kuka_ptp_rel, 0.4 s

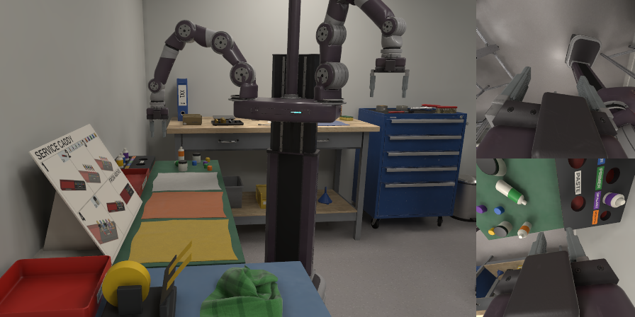R joints 77 34 26 95 0 24 -104, 150 -571 138, 0 -1 -100, 46 -89 1, 42. L joints 56 -6 9 127 0 49 -57, 201 403 355, 0 1 -100, -1 -100 -1, 94. Torso joints 841. Base. Camera 1664 392 431, -91 -34 -22, -35 94 1

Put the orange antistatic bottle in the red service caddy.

R: PTP_REL {A1 4.37, A2 -7.79, A3 5.06, A4 11.02, A5 -0.32, A6 -8.32, A7 -4.03}
